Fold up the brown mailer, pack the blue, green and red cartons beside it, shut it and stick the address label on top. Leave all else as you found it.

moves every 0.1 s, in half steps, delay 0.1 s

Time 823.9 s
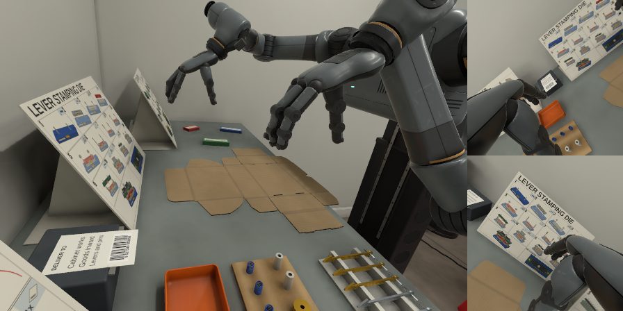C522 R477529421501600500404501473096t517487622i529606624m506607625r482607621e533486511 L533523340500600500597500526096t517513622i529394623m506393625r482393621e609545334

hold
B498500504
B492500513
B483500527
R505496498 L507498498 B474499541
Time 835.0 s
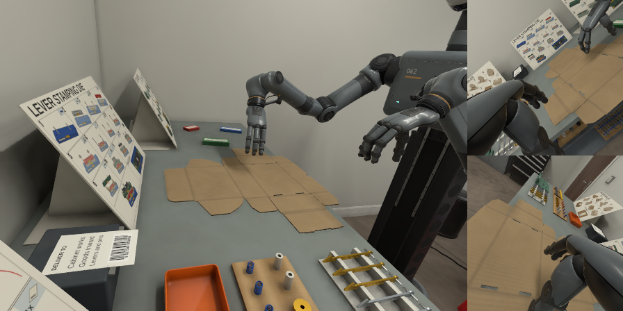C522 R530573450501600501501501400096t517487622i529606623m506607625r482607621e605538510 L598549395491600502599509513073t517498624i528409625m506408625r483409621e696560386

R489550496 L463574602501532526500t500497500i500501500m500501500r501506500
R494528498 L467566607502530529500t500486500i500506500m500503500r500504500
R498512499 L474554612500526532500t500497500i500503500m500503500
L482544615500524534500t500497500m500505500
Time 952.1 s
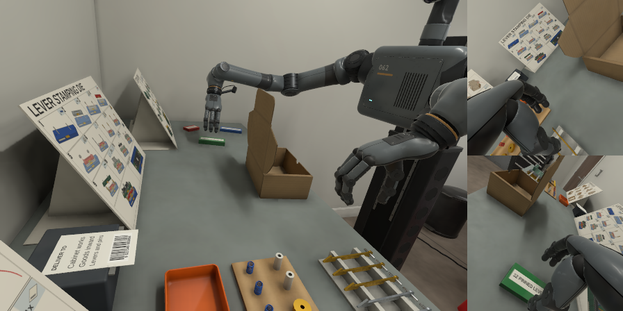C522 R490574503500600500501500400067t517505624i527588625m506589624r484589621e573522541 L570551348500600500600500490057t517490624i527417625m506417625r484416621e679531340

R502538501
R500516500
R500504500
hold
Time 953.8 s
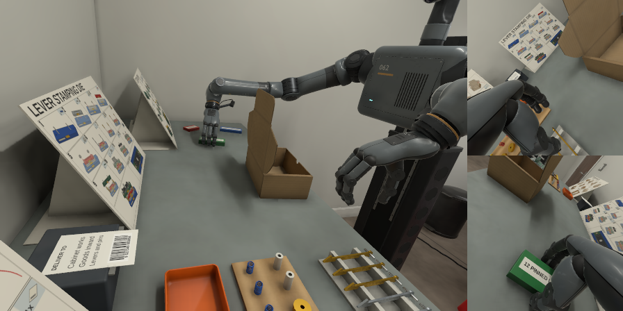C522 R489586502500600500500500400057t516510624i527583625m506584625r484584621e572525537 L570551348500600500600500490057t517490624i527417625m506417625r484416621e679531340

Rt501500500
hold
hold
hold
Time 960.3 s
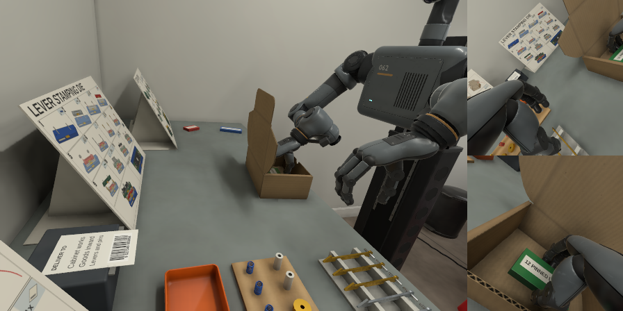C522 R547585427500600500401500487045t517516623i526577625m506578624r485578621e585549519 L570551348500600500600500490057t517490624i527417625m506417625r484416621e679531340

R502506501t500502500i500499500m500499500r500499500
R501510503t500499500i500501500m500501500r500501500
Rt500498500i500501500m500501500r500502500
Rt500498500i500502500m500502500r500502500
Rt500497500i500502500m500503500r500503500
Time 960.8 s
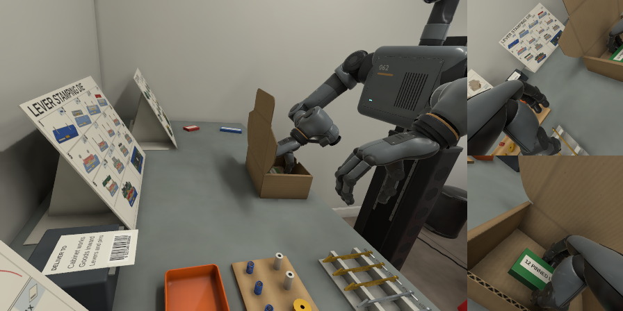C522 R547585427500600499401500487048t518515623i526579625m506579624r485579621e585549520 L570551348500600500600500490057t517490624i527417625m506417625r484416621e679531340

Rt500491500i501507500m500507500r499507500
Rt499486500i501511500m500512500r499509500
Rt499485500i501512499m500512500
Rt499485500i501507500m500510500
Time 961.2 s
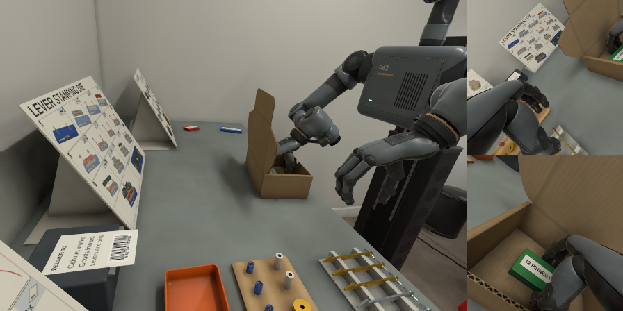C522 R547585427500600499401500487065t517508623i527590625m506589624r484588621e585549520 L570551348500600500600500490057t517490624i527417625m506417625r484416621e679531340

Rt499489500i500500499
Ri500497500
Rt500501500m500500501
R499506502t501508501i500498501m500498501
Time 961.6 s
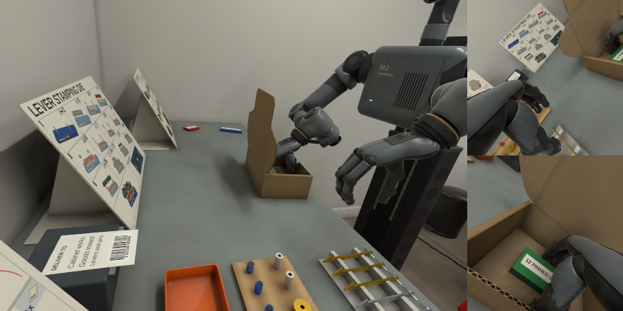C522 R547585427499600500401499487076t516498623i527589624m506592624r484589621e585549520 L570551348500600500600500490057t517490624i527417625m506417625r484416621e679531340

R500500500t501515501i500495501m500496501
R500484500t501520500i499492500m500494500
R499458502
R500424504t500494500i500504500m500501500
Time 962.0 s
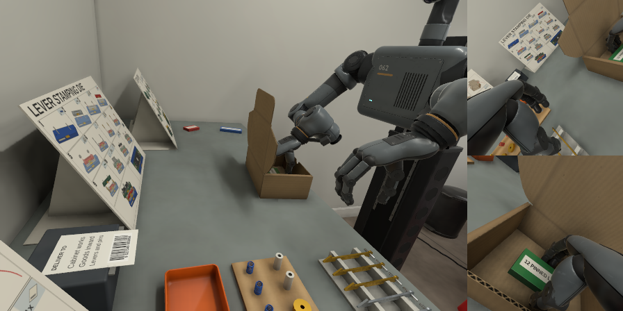C522 R547581427500600500401500487051t517516624i527582625m506586624r484589621e585549519 L570551348500600500600500490057t517490624i527417625m506417625r484416621e679531340

R501402515t499488500e478482496
R501404543e483480521
R497424574501498498500e499482553
R492456606501496498500e521482591
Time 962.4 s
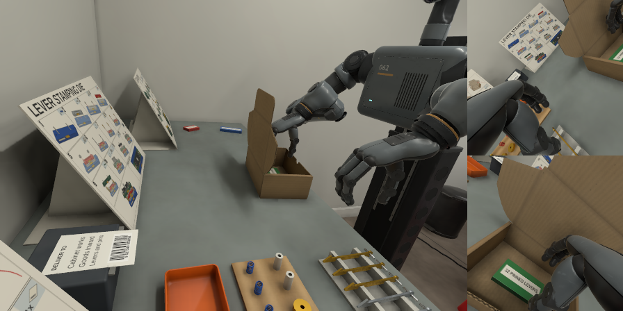C522 R547562436500600500401500486067t517505624i527588625m506589625r484589621e582545524 L570551348500600500600500490057t517490624i527417625m506417625r484416621e679531340

R484480625502494501500e543474617
R483492633502494501500e560464628
R482492630500494500500
R484492620500494500500e591478593
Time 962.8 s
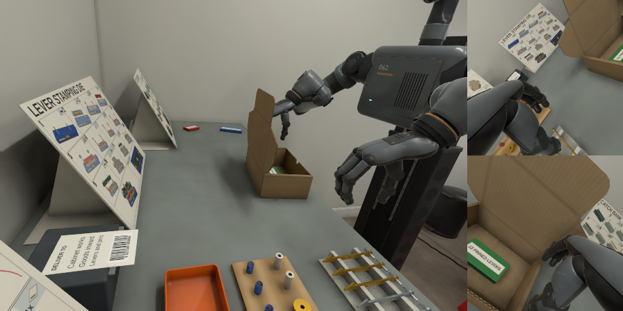C522 R543559463500600499402500482068t516504624i527588625m506589625r484589621e594538550 L570551348500600500600500490057t517490624i527417625m506417625r484416621e679531340

R485492612502492501500e626554518
R483494616502494501500e648610443
R483498628503496499500e632598418
R483498633503496499500e591546453
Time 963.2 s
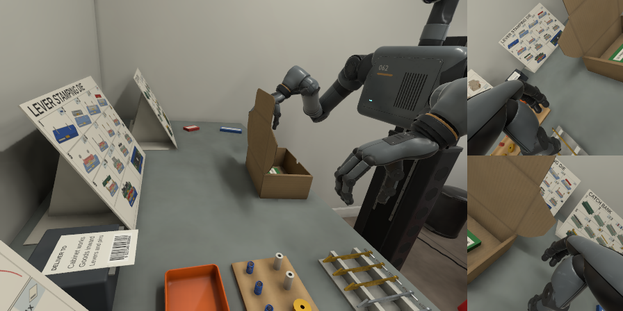C522 R540557488500600499403500477068t516504624i527588625m506589625r484589621e622553546 L570551348500600500600500490057t517490624i527417625m506417625r484416621e679531340

R482498630e554504499
R479496616502508501500
R476496596502520501500
R472494573502536501500
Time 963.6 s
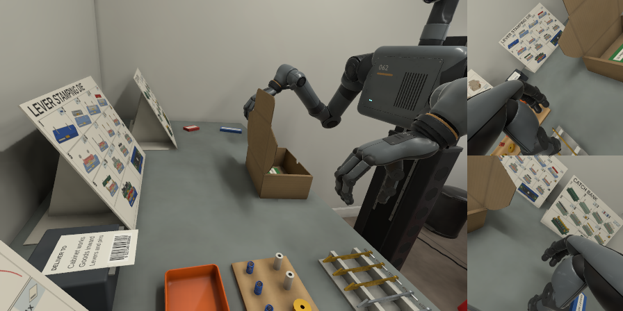C522 R535556513500600500402500481068t516504624i527588625m506589625r484589621e630553546 L570551348500600500600500490057t517490624i527417625m506417625r484416621e679531340

R470496555501552498500
R469496546501558498500
R468498545502558501500
R468502545502560501500
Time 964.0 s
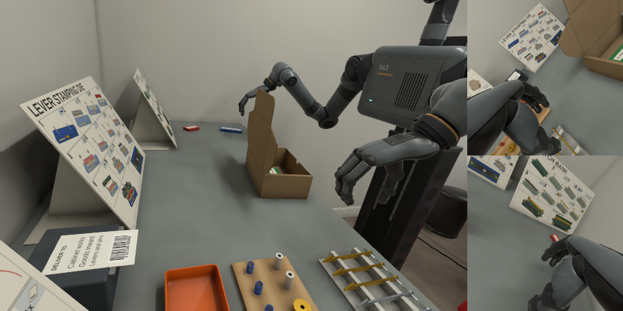C522 R529555525501600500402501521068t516504624i527588625m506589625r484589621e624555544 L570551348500600500600500490057t517490624i527417625m506417625r484416621e679531340

R468506544500560500500
R468510544500558500500
R470514544502558501500
R470516544502558501500
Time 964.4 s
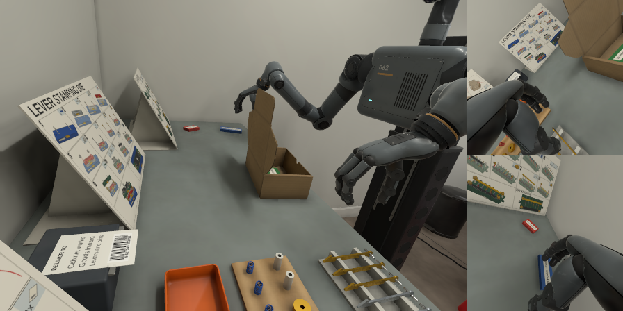C522 R522557535501600500420501560068t516504624i527588625m506589625r484589621e616556540 L570551348500600500600500490057t517490624i527417625m506417625r484416621e679531340

R470516544502558501500
R470516544502558501500
R470520544500560500500
R470522544500560500500e450490481
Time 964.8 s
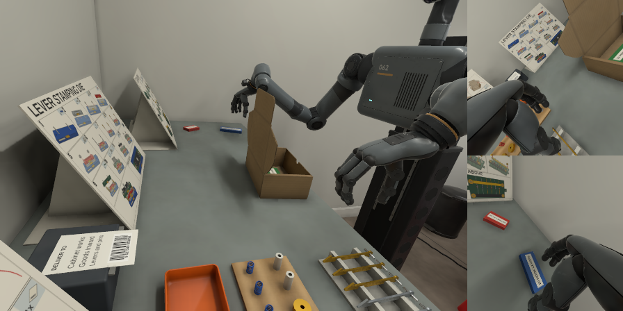C522 R516561545501600499454501589068t516504624i527588625m506589625r484589621e606555534 L570551348500600500600500490057t517490624i527417625m506417625r484416621e679531340

R471522542502558501500e449486483
R473522543502556501500e450484481
R473526541502554501500
R482542531502540501500
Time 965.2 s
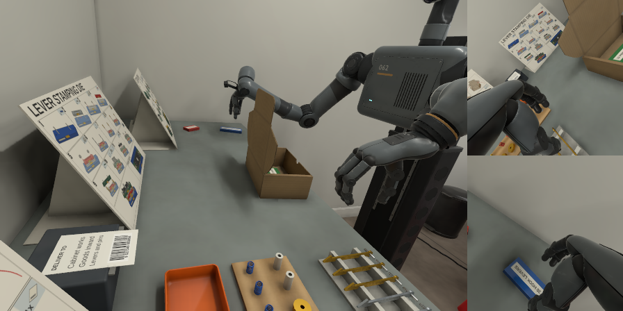C522 R510566554500600500494500600068t516504624i527588625m506589625r484589621e595552530 L570551348500600500600500490057t517490624i527417625m506417625r484416621e679531340

R489558517500522500500
R495566507500510500500
R499560502
R502542501
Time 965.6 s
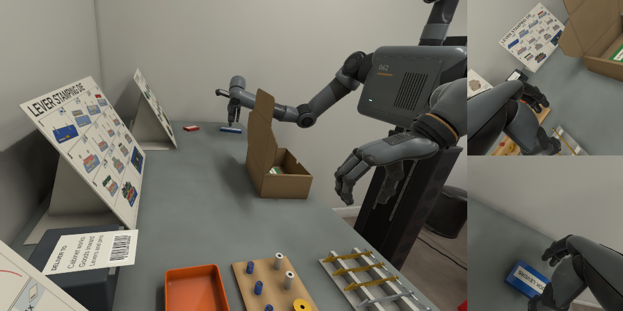C522 R508579556501600500505500600068t516504624i527588625m506589625r484589621e594552527 L570551348500600500600500490057t517490624i527417625m506417625r484416621e679531340

hold
hold
hold
R500500500t500501500m500498500r500499500
R501504503t500504500i500497500m500495500r500496500
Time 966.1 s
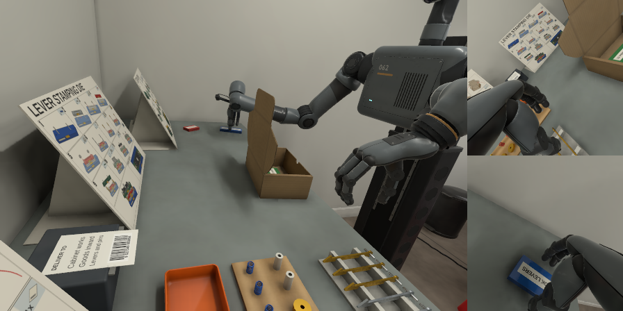C522 R508581557500600500505500600068t516504624i527588625m506589625r484589621e595553527 L570551348500600500600500490057t517490624i527417625m506417625r484416621e679531340

R503508503
R502510505t500504500i500497500r500496500
R502510505500502500500t500501500i500500499
R503510503t501506500i500497500m500498500
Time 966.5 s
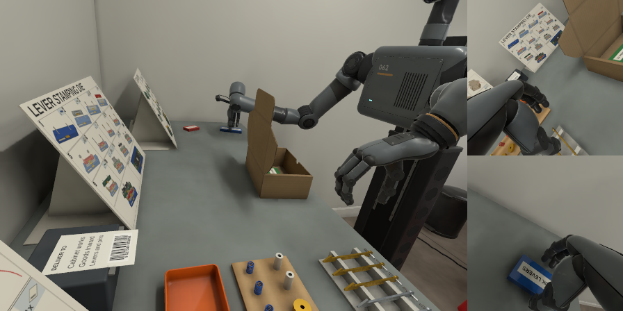C522 R508583557500600500505500600060t517508624i527585625m506584625r484585621e595553527 L570551348500600500600500490057t517490624i527417625m506417625r484416621e679531340

R502510501t500501500i500499500m500499500
R502510501t500506500i500496500m500498500
R500512500t500499500i500499500m500501500
R500512500i500501500
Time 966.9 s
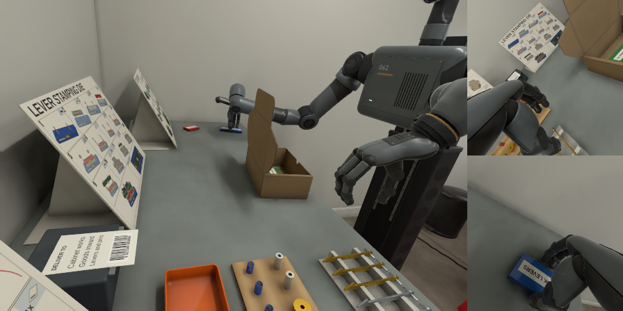C522 R509585558500600500506500600055t517512624i527583625m506583625r484584621e596554527 L570551348500600500600500490057t517490624i527417625m506417625r484416621e679531340

R500500500t500497500i500501500
Ri500501500
hold
hold
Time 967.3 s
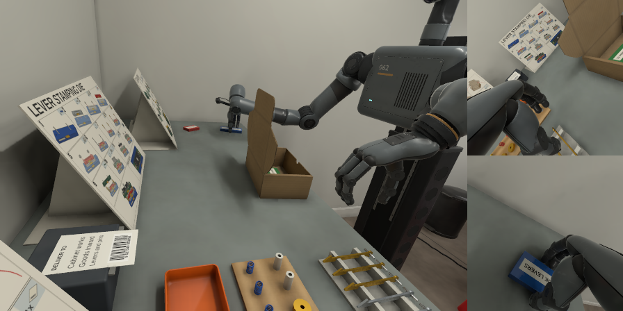C522 R509585558500600500506500600058t517510624i527584625m506584625r484584621e596554527 L570551348500600500600500490057t517490624i527417625m506417625r484416621e679531340

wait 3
Rt500506500i499494500m500494500r501494500
Rt500511500i499488500m500488500r501488500
Rt500511500
Rt500502500i500500499m500501500r500499500
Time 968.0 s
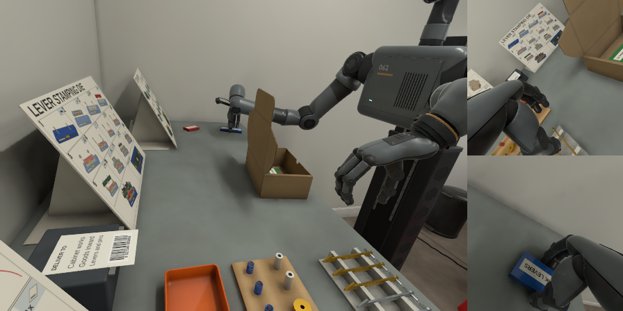C522 R509585558500600500506500600047t517514624i526577625m506577625r485577621e596554527 L570551348500600500600500490057t517490624i527417625m506417625r484416621e679531340

Rt501510498i500500499m500502499r500499499
Rt501516497i500496499m500501499
Rm500498499
Rt500515498i499490499m500493499
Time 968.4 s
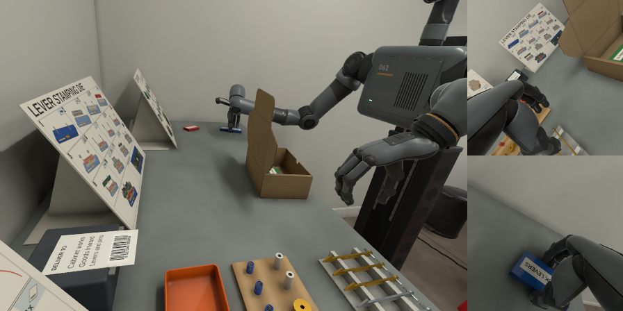C522 R509585558500600500506500600046t517516623i526578624m506579624r485578621e596554527 L570551348500600500600500490057t517490624i527417625m506417625r484416621e679531340

Rt500515498i499489499
hold
Ri499491499
R500488500m500495499
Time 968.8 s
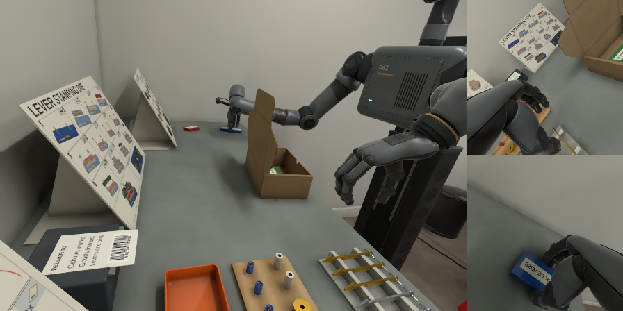C522 R509585558500600500506500600045t517515623i526577625m506577624r485577621e596554527 L570551348500600500600500490057t517490624i527417625m506417625r484416621e679531340

R500470500
R500438500499500502500
R501406498
R506406490500488500500
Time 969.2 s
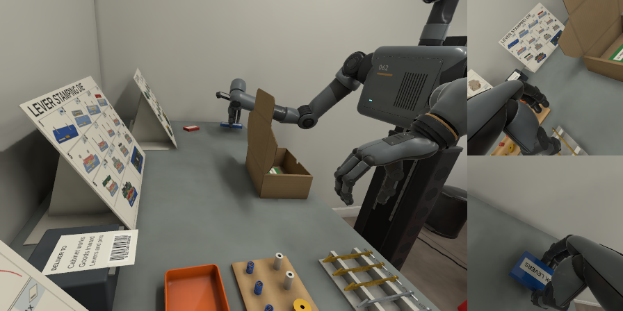C522 R509573558500600500506500600045t517515623i526577625m506577624r485578621e594552528 L570551348500600500600500490057t517490624i527417625m506417625r484416621e679531340

R514430475500472500500
R522462464500456500500
R525480456500448500500e553518523
R527490452501442498500e559516525
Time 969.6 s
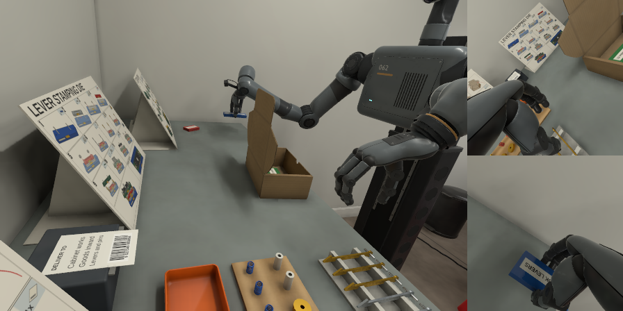C522 R513563550499600500477500597045t517515623i526577625m506577624r485578621e600554531 L570551348500600500600500490057t517490624i527417625m506417625r484416621e679531340

R529492451501442498500e558514522
R529490451500442500500e558512522
R529490451500442500500
R529490451500442500500
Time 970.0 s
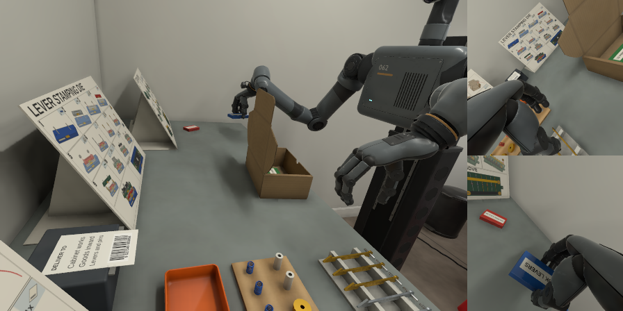C522 R519561540500600500438500578045t517515623i526577625m506577624r485578621e612556536 L570551348500600500600500490057t517490624i527417625m506417625r484416621e679531340

R529490451500442500500
R529490451500442500500
R529490453498442499500
R529490453498442499500e540492524
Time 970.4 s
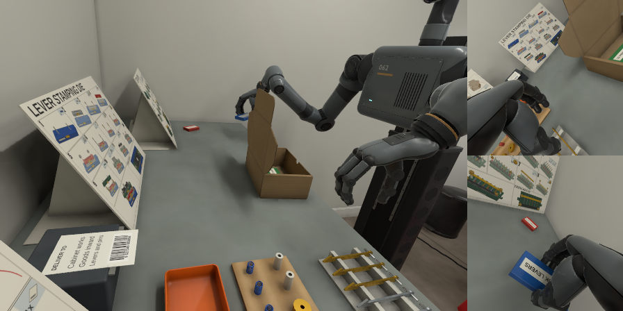C522 R526560529500600501411500545045t517515623i526577625m506577624r485578621e622557540 L570551348500600500600500490057t517490624i527417625m506417625r484416621e679531340

R531490454500442500500
R530490456500442500500
R528490455498442499500
R525490452498446499500
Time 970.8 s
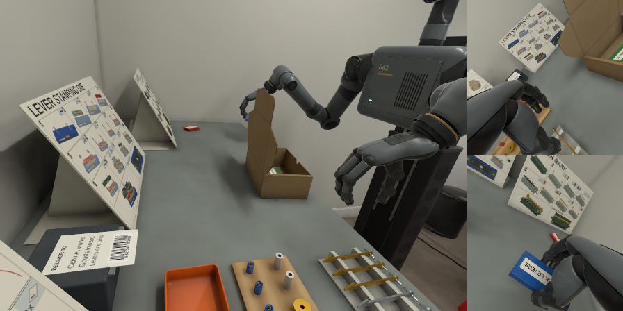C522 R532558519500600500400500502045t517515623i526577625m506577624r485578621e630554545 L570551348500600500600500490057t517490624i527417625m506417625r484416621e679531340

R520492448500450500500
R503490430500464500500
R482490407498484499500
R490492393498498499500
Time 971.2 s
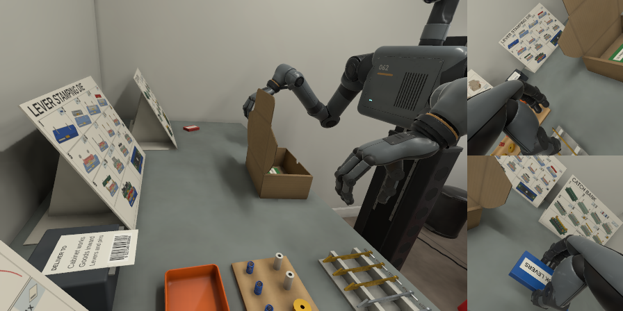C522 R533556504499600500403499476045t517515623i526577625m506577624r485578621e625554545 L570551348500600500600500490057t517490624i527417625m506417625r484416621e679531340

R521496390501504498500
R541496387500506500500
R542496383497506501500
R534500378498506499500
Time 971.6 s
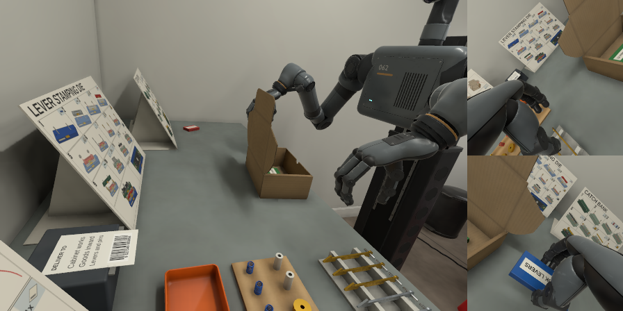C522 R540555480499600500402499479045t517515623i526577625m506577624r485578621e616556539 L570551348500600500600500490057t517490624i527417625m506417625r484416621e679531340

R523500374498506499500
R517502372498506499500
R516506373498504499500
R519514377500504500500
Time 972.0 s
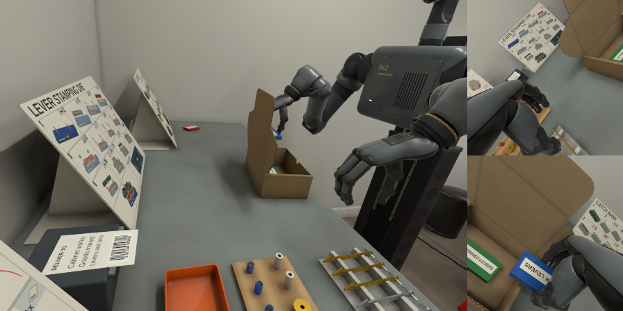C522 R544556453500600500401500484045t517515623i526577625m506577624r485578621e603559522 L570551348500600500600500490057t517490624i527417625m506417625r484416621e679531340

R522526382500504500500
R516534397498504499500
R509534416
R503526448
